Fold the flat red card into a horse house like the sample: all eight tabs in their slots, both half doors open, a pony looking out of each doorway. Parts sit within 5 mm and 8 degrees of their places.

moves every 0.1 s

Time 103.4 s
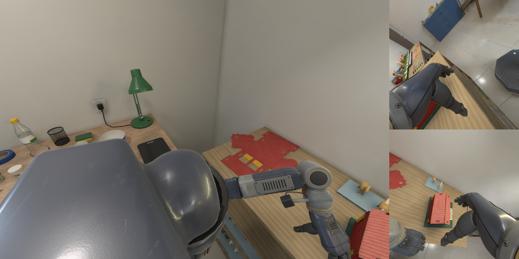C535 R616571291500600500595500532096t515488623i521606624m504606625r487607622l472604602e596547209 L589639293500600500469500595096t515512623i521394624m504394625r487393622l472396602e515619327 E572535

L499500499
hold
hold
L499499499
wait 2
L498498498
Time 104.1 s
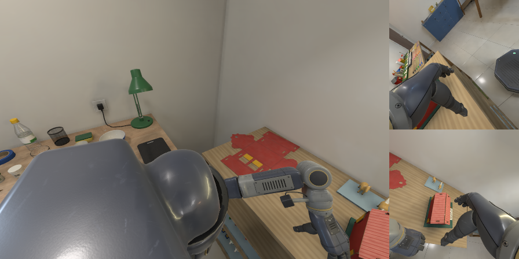C535 R616571291500600500595500532096t515488623i521606624m504606625r487607622l472604602e596547209 L589639293500600500469500595096t515512623i521394624m504394625r487393622l472396602e515619328 E572535

hold
hold
hold
B501503501
B504510503
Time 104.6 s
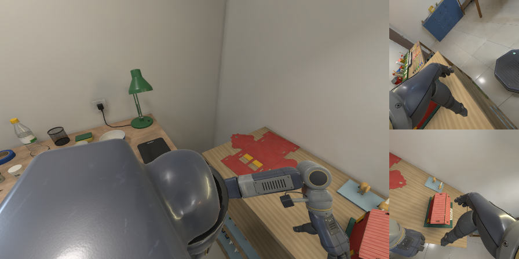C535 R616571292500600500595500532096t515488623i521606624m504606625r487607622l472604602e596547210 L588639293500600500469500595096t515512623i521394624m504394625r487393622l472396602e515619328 E572535

B507518506
B510527508
B514535511
B517542513
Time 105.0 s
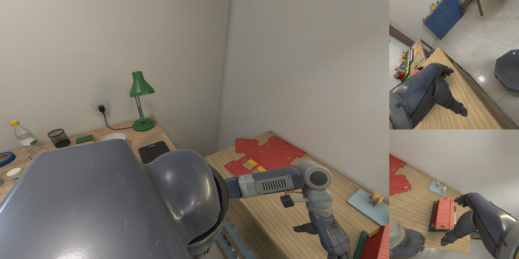C535 R617571292500600500595500531096t515488623i521606624m504606625r487607622l472604602e596547211 L589639294500600500469500595096t515512623i521394624m504394625r487393622l472396602e515619329 E572535

B518548515
L499500500 B520554517
B521557518
B522560519
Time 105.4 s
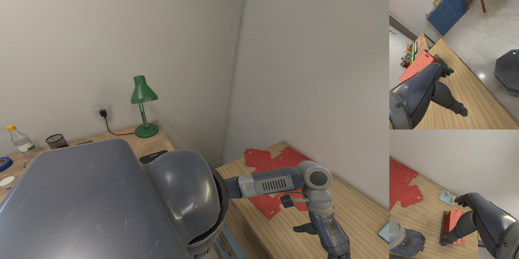C535 R616571292500600500595500532096t515488623i521606624m504606625r487607622l472604602e596547210 L589639293500600500469500595096t515512623i521394624m504394625r487393622l472396602e515619328 E572535

B523561520
B523562520
B523561519
B522559518
